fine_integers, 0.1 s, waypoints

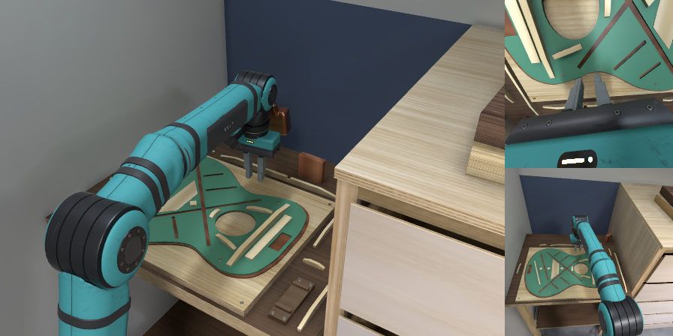R 782 -135 65, 0 1 -100, 21 98 1, 21. Camera -284 -397 822, 80 20 -56, 23 -97 -2
78162,-13484,6503,3340,31231,116,2081

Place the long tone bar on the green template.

78864,-18693,6405,3825,31185,12,2081
